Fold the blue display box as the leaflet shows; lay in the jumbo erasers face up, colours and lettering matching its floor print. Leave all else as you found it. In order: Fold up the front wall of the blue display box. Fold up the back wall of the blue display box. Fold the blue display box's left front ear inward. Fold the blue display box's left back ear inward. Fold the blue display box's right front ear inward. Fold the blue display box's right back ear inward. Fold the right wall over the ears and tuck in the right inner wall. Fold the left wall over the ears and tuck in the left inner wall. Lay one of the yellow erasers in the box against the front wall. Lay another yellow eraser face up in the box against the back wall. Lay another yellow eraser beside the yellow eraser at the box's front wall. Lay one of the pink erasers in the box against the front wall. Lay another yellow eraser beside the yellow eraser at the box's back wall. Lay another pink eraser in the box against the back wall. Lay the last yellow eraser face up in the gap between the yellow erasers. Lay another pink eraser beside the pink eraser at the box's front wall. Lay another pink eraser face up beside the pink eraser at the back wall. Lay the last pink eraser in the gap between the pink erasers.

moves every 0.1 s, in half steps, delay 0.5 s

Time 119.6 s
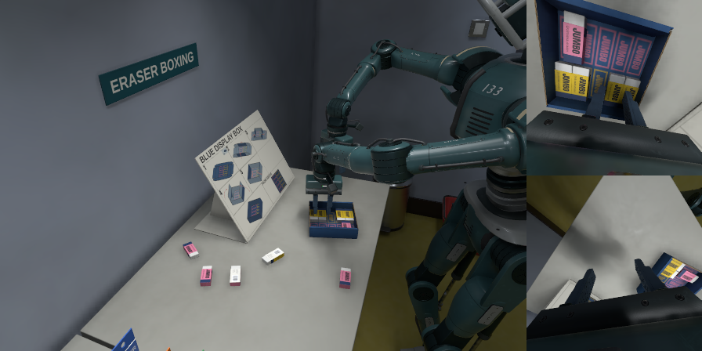C530 R556657534500600501554501416071e602571584 L540676495500600500400500510032e565595429

L505504427500410500500
L505504427500410500500e500496431
L505504427499410498500e502490434
L505504427500408500500
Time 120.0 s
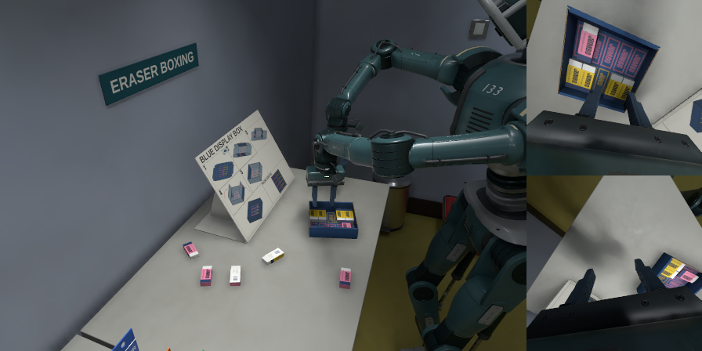C530 R556657534500600501554501416071e602571584 L540664490500600500401500485044e562588419

L506504429500408500500
L505504427500410500500
L507504426500410500500e516498437
L507504426500408500500e519494438
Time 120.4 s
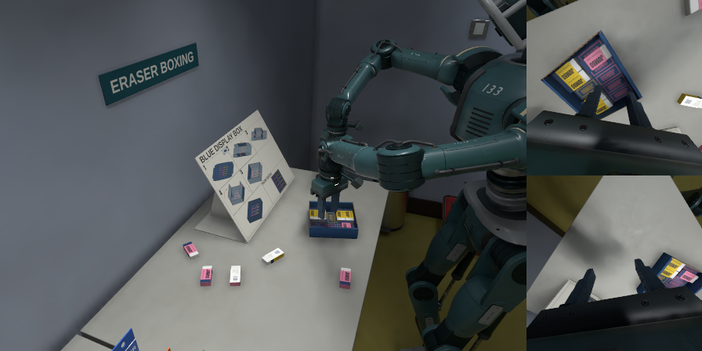C530 R556657534500600501554501416071e602570584 L541665476499600500425500433044e562587407

L505502427500408500500
L505504427500410500500
L506504429500410500500
L506504429499408498500
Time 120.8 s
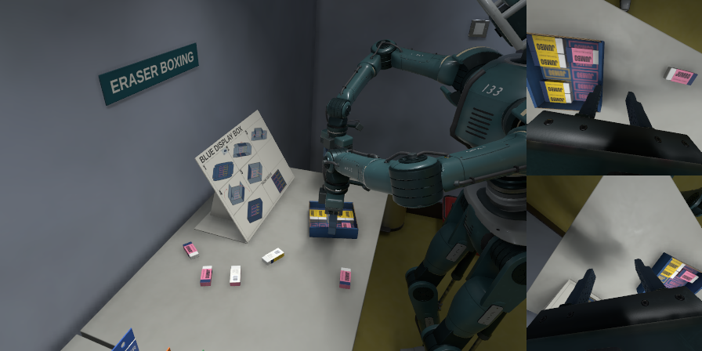C530 R556657534500600501554501416071e602571584 L543666458499600500493500400044e565586388

L504504433500410500500e531498449
L505506437500416500500e530496454
L504516455500444500500
L503524475500472500500
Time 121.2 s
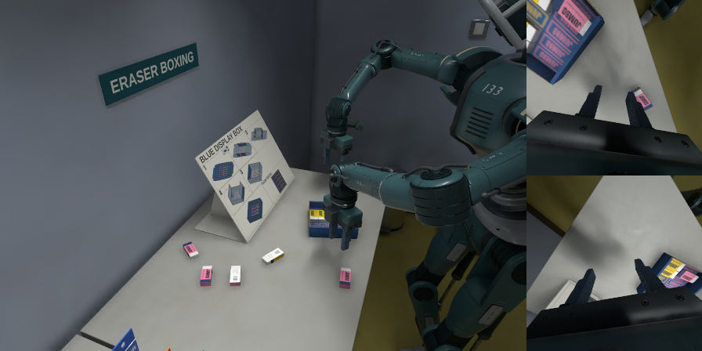C530 R556657534500600501554501416071e602571584 L544667442499600500558501418044e571587374

L500518488500488500500
hold
hold
hold
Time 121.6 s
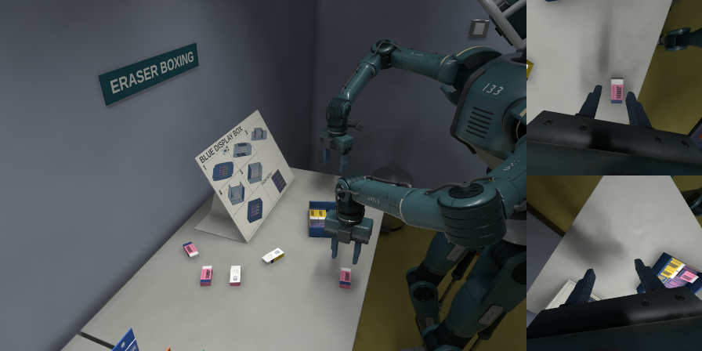C530 R556657534500600501554501416071e602571584 L545668428500600500595500468044e578587364

hold
L500518500500500500496
L499538498
L499540498
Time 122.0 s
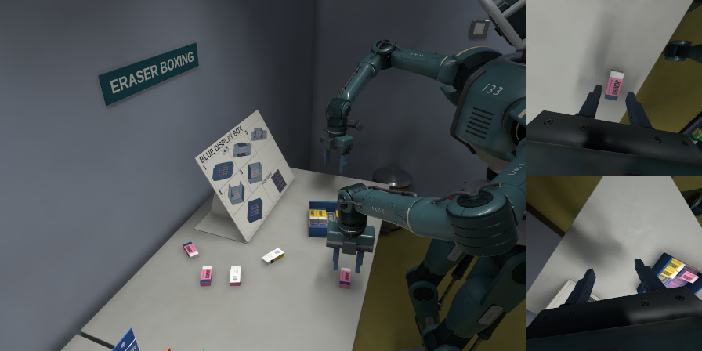C530 R556657534500600501554501416071e602570584 L545671426500600500597500476044e578588364

L499532498
L500518500
hold
hold
L500498500500500500482
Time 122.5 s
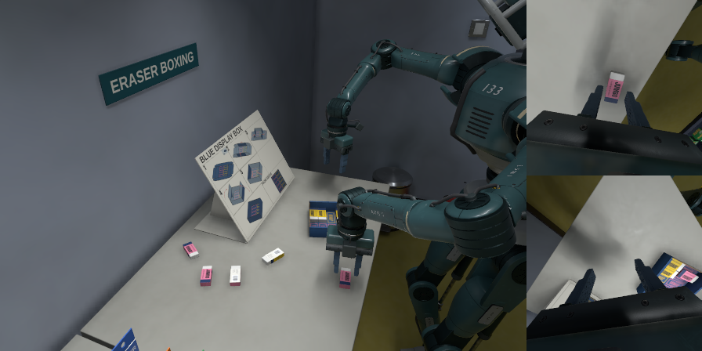C530 R556657534500600501554501416071e602570584 L545676425500600500597500477040e578591365

hold
hold
hold
hold
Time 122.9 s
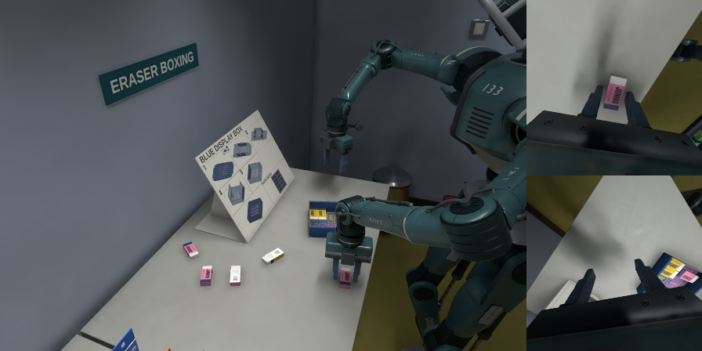C530 R556657534500600501554501416071e602570584 L545679425500600500597500476040e578592365

hold
L500472500500498500496
L499442503500502500500
L497434514500518500500e494468499
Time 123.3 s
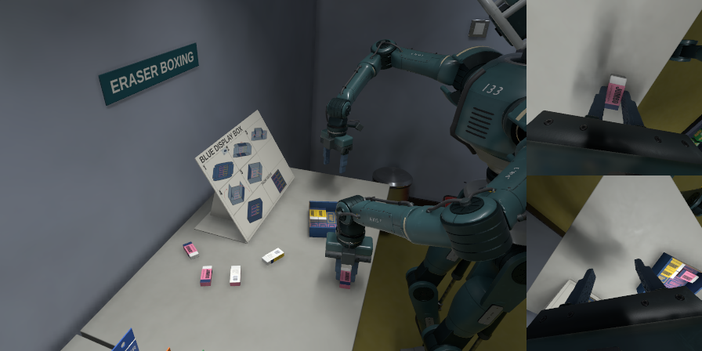C530 R556657534500600501554501416071e602570584 L545679425500600500597500476025e578592365

L496444527500540500500e486470511
L493468540499564498500e475480531
L489488553499582498500
L489496557500590500500
L490496559501592502500
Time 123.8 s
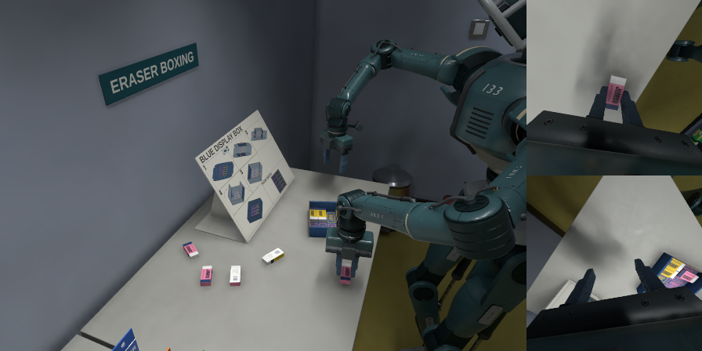C530 R556657534500600501554501416071e602570584 L545671426500600500597501474025e578588364

L490496559500592500500e473496551
L489498560500594500500e474494552
L489498560502594499500e477498553
L490498559500592500500e480500554
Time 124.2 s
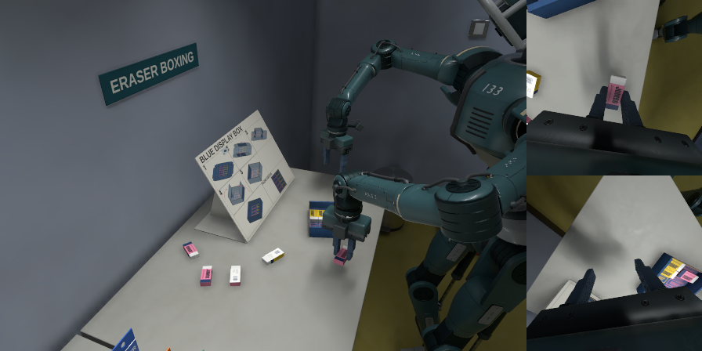C530 R556657534500600501554501416071e602571584 L543665435500600500572500430025e572585372

L490496559500592500500e483500554
L492496558500592500500e484500556
L490496559500594500500e487500554
L489496557500594500500e490502551
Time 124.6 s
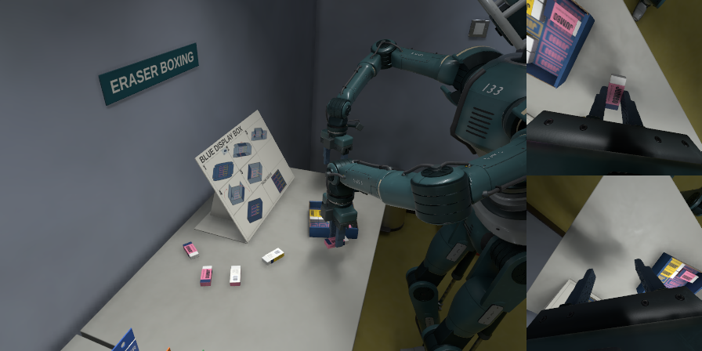C530 R556657534500600501554501416071e602571584 L541664448500600500510500401025e567585383

L490496559502594499500e490502559
L490498559502592499500
L490498554500590500500
L492502546500586500500
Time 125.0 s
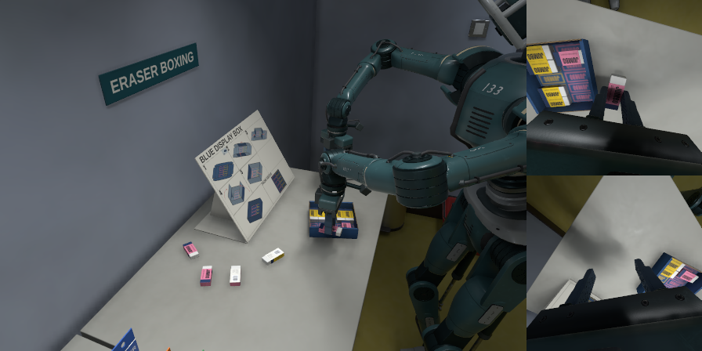C530 R556657534500600501554501416071e602571584 L539664461500600500444500417025e563585395

L496512534501560502500
L497522521501530502500
L498518511
L499506503500502500500
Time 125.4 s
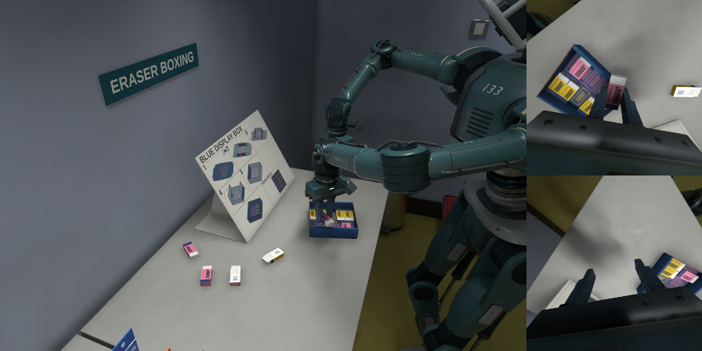C530 R556657534500600501554501416071e602570584 L537663474501600500404501472025e562586407

hold
hold
L500500500
hold
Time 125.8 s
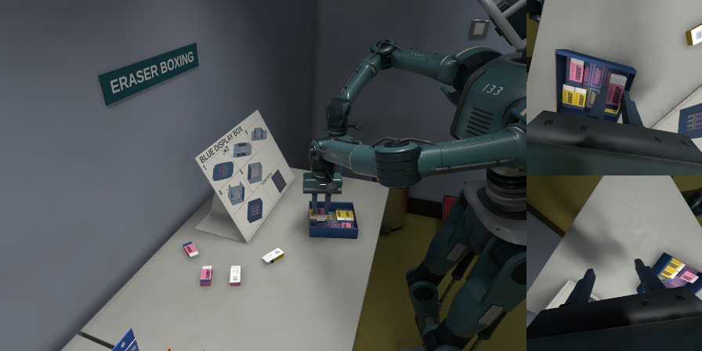C530 R556657534500600501554501416071e602570584 L536666480500600500400500509025e562589413

hold
L499516498
L498530497e502510506
L498534494
L497528495
L500524496
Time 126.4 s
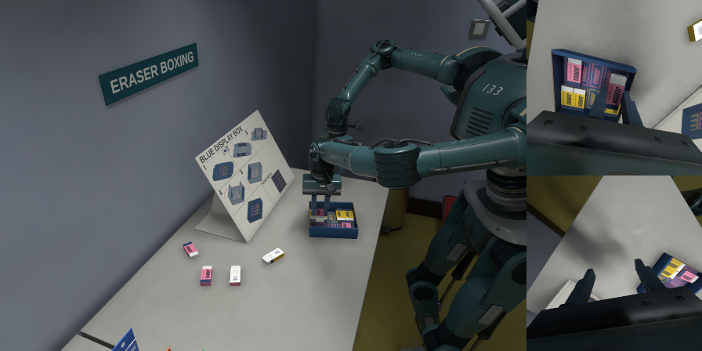C530 R556657534500600501554501416071e602570584 L536666480500600500400500510025e562589413

L501520497
L499520498
L499518498500500500510
L501510497500500500507
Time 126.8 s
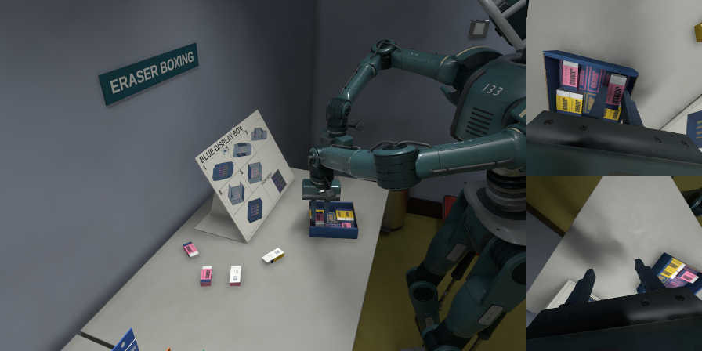C530 R556657534500600501554501416071e602571584 L535672480500600500400500510025e563592414

hold
L500500500
hold
hold
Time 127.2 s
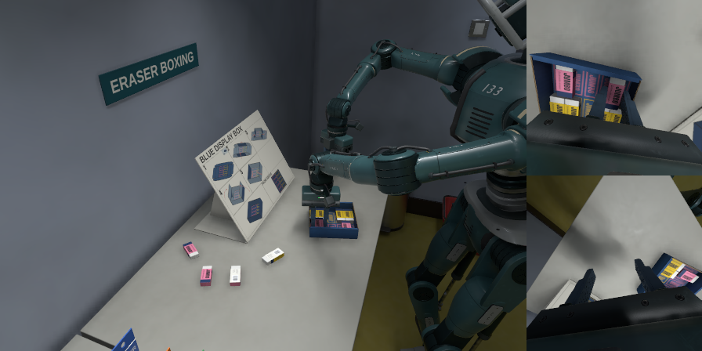C530 R556657534500600501554501416071e602571584 L535676479500600500400500510025e563594415

L500472500
L500440500
L498416501e490450485
L500408500e492444484
L500416500
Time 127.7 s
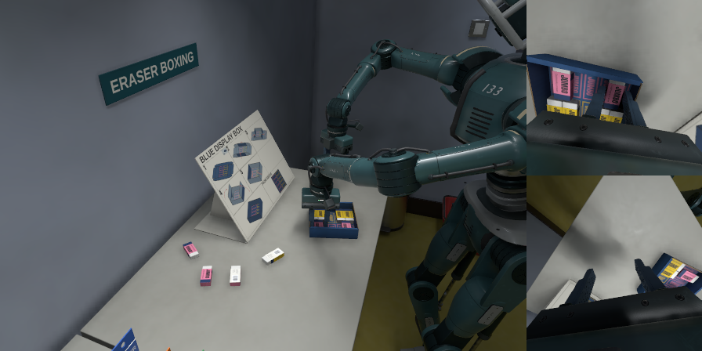C530 R556657534500600501554501416071e602571584 L535678479500600500400500510032e563595415

L500436500
L501466502
hold
hold
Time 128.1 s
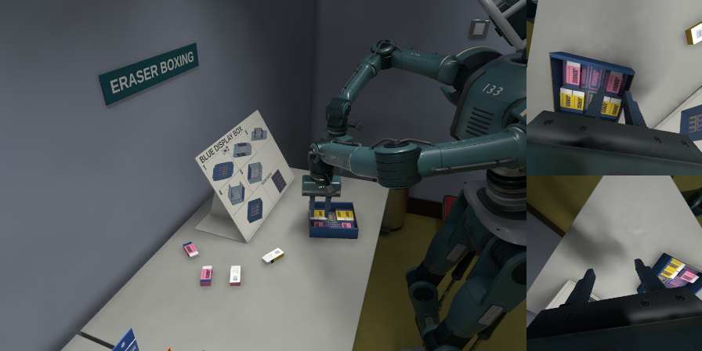C530 R556657534500600501554501416071e602571584 L535664479500600501400500510032e562588412

hold
hold
hold
B500501499
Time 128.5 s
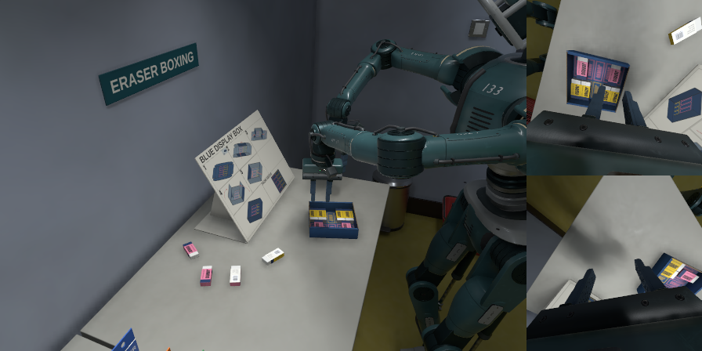C530 R556657534500600501554501416071e602570584 L535653479500600501400500510032e561581410

B500504495
B501508489
B503513483
L499500498 B504517478
B505521473
B506524469
B506527464
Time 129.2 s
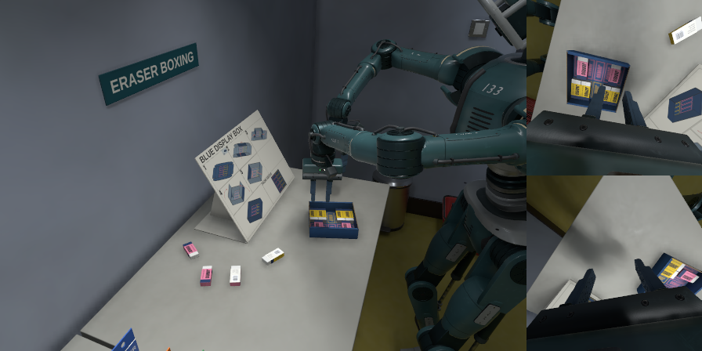C530 R556657535500600501553501415071e604570583 L535653479500600500401500511032e560581410

B507530460
B508532457
B508534455
B509536452
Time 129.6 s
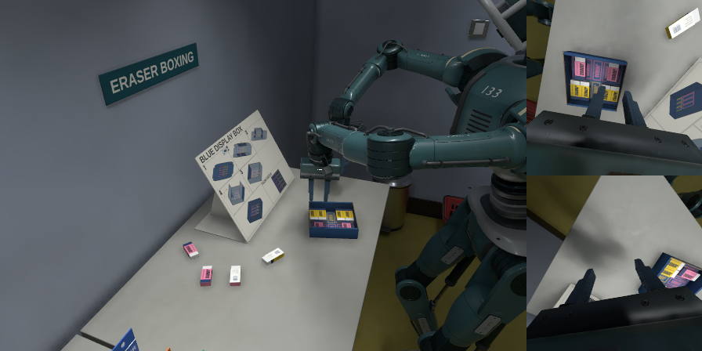C530 R558657534500600501547501412071e610570579 L534653480500600500402500518032e552581409

B509537451
B509537450
B509538450
B510537451
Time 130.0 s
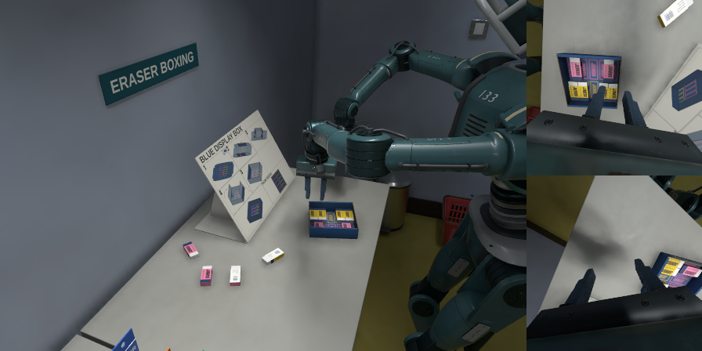C530 R562657533500600501536501407071e619570571 L531653483500600500405500530032e541581410

B509536452
B509535453
B508533456
B507530460
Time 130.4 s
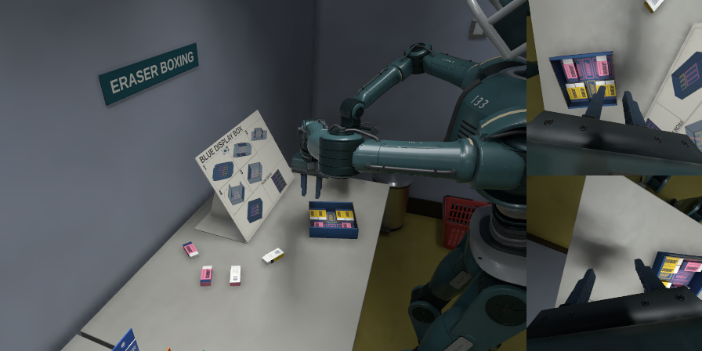C530 R567657531500600501522501402071e629570560 L529653486500600500410500544032e527581413

B506527463
B506525467
B505522472
B504518477
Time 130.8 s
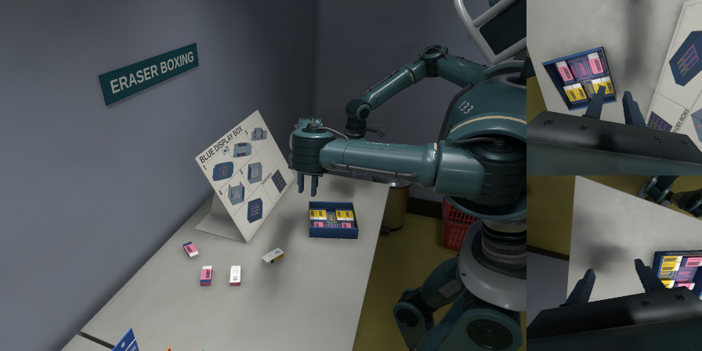C530 R571657529500600501507501400071e637570548 L527653490500600500417500556032e515581418

B503513482
B502509487
B501505493
hold
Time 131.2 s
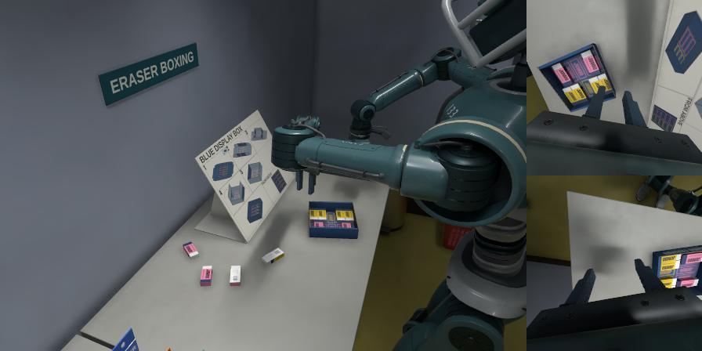C530 R574657527500600501497501400071e640570541 L526653493500600500423500564032e508581421

hold
hold
L489506479500482500540
L475514454500460500540
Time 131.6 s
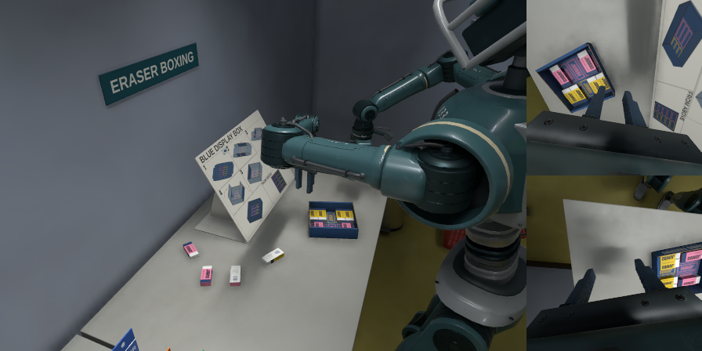C530 R575657526500600501491501400071e642570536 L525653494500600500427500569032e503581424

L460522431500440500540
L450528416500426500540
L447530408500418500540e459500415
L448530405500418500540
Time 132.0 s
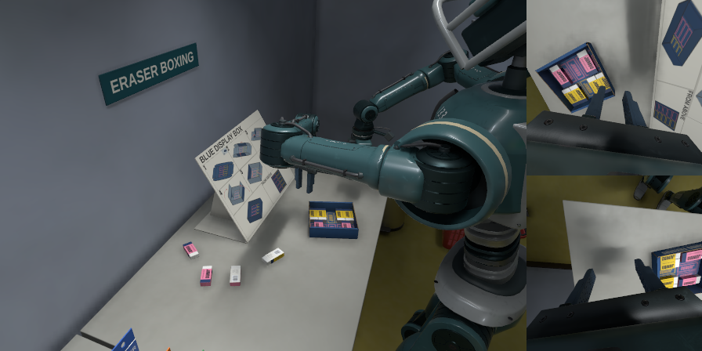C530 R575657526500600501491501400071e642570536 L525653494500600500426500568032e502581422

L449528407500418500535
L449530407497418499500
L451528413497420499500
L457528423500426500500
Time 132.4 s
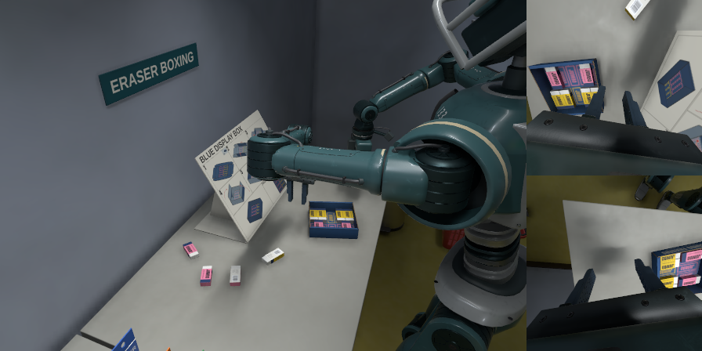C530 R575657526500600501491501400071e642570536 L517657481500600501406500533036e496582411

L471530447500452500500
L484530472498480501500e500506481
L495520492498494501500
hold
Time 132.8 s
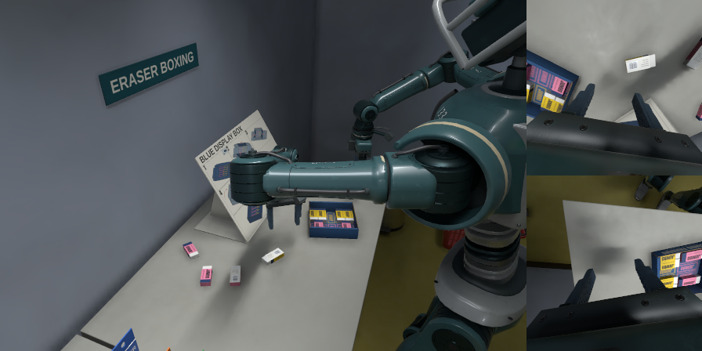C530 R575657526500600501491501400071e642570536 L505664458500600500406500465077e489584386

L500500500
hold
hold
hold
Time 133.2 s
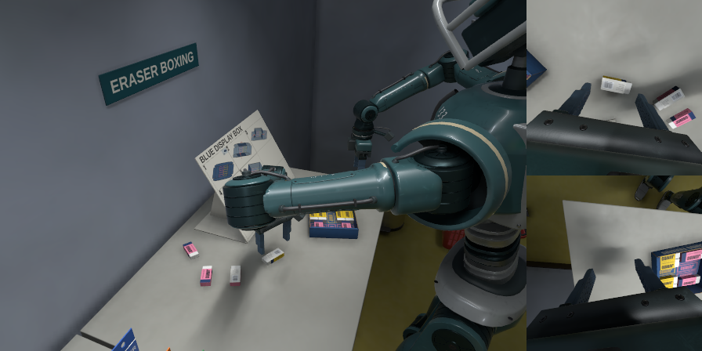C530 R575657526500600501491501400071e642570536 L499671448500600500421500439080e488586380

L497518499500500500495
L496536500
L497540499
L500532500
L500518500
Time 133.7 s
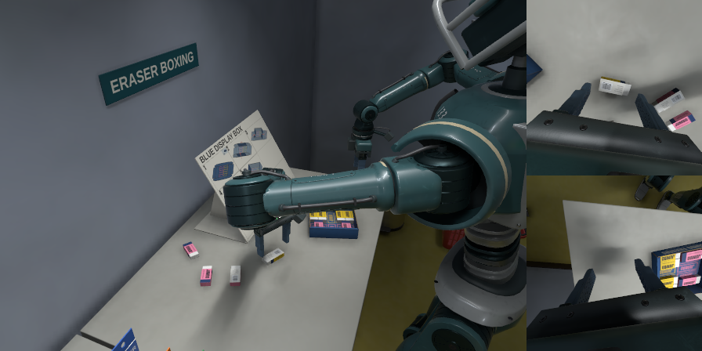C530 R575657526500600501491501400071e642570536 L499671448500600500421500439080e488586380

hold
hold
L500500500500500500482
hold
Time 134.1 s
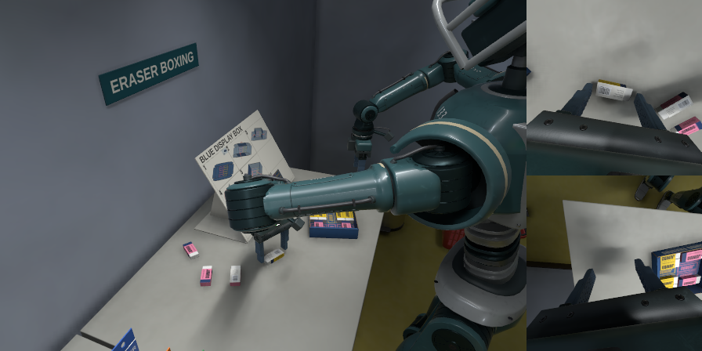C530 R575657526500600501491501400071e642570536 L498678448500600499421500438075e489589381

hold
hold
hold
hold
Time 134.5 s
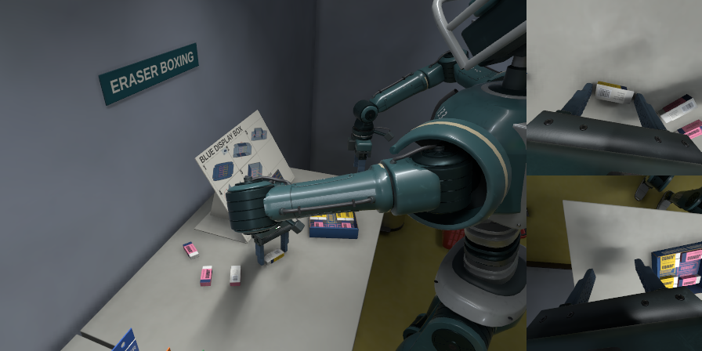C530 R575657526500600501491501400071e642570536 L498679448500600500421500439070e489590382

R473508506503492515473 L500484500500500500497
R441514512506484532500 L500466500
R408514517512474552500 L499452503503500501500
R381506515517462567500 L499450517510500501500e496474486
R376492504520454575500 L495460570538502504500e498486489
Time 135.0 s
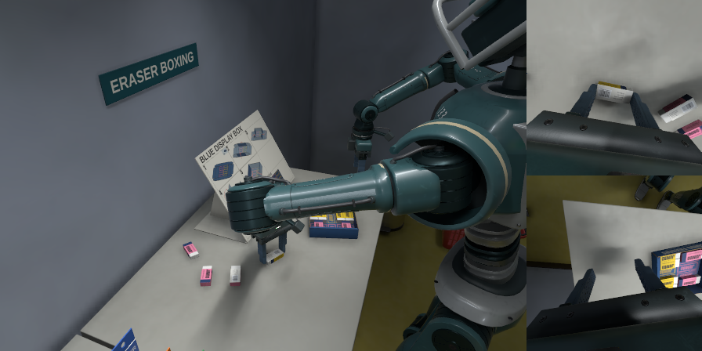C530 R575657526500600501491501400071e642570536 L498679448500600500421500439059e489590382

R386478490520448575500 L492474624566508507500
R404464474522446574500 L505472647584516505500
R423456459523444573500 L524462647593524499500
R449452443524444570500 L552448624591532493500e508540490
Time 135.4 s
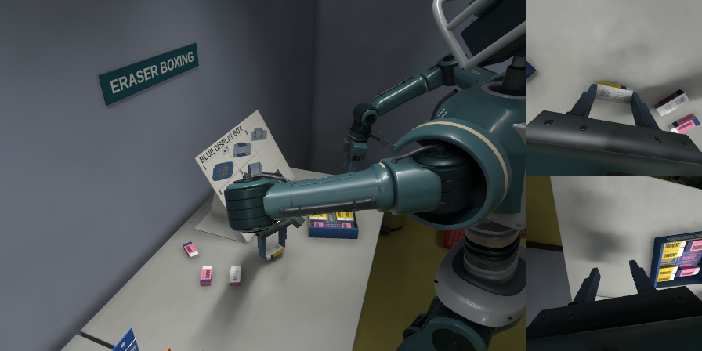C530 R564659528478598504502504400048e643574536 L498673448500600500421500439059e488587380

R471452433521444565500 L574442595584538491500e506526501
R492464443515456550500 L568450556563534490500e499492520
R503478460511472531500 L551466524539526491500
R508486468507480522500 L537474509527520494500
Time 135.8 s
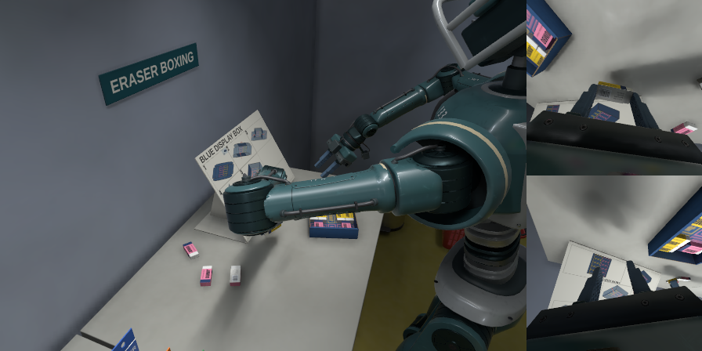C530 R537654524426567496533532411044e645585536 L499664474499587549416526452059e489591377

R509486470506480520500 L535476503523518495500e498464530
R509486470506480520500 L540478500522520493500e501492516
R510488467508480519500 L540478500523520492500e501500513
R524486453510470527500 L560470490530530488500e503506515
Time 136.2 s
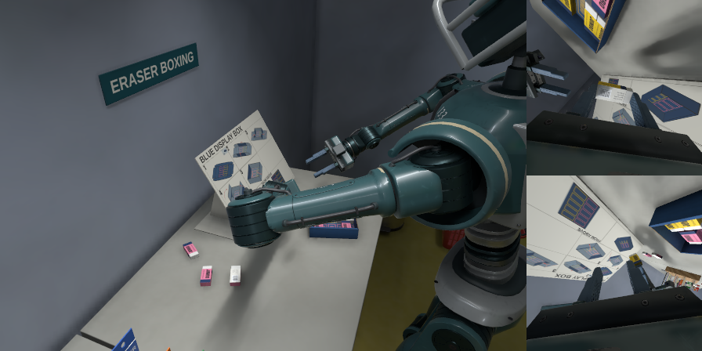C530 R532646512410534472544559432044e646590535 L512653492521550584412547494059e489588381

R552482426513452542500 L596458464540548481500e503522505
R565484420512448545500 L601460446540554481500e504530502
R556490440507460533500 L573472448528544484500e504530500
R535496465505476518500 L540484467515526490500e502516496
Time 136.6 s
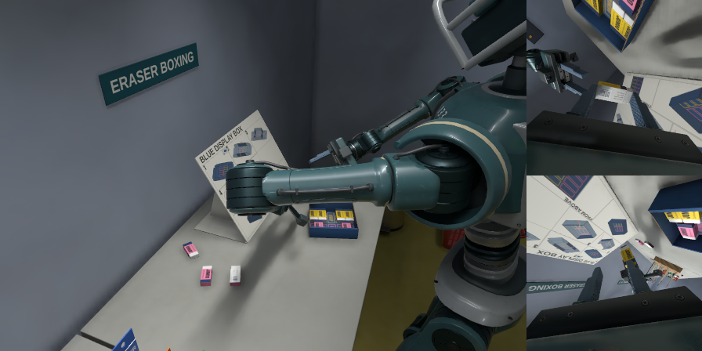C530 R534643506411523462543567440044e647591535 L519649492533535587414550512059e488584385

R515500486503490508500 L515494486e502510499
hold
L498500501500500500500
L500500500
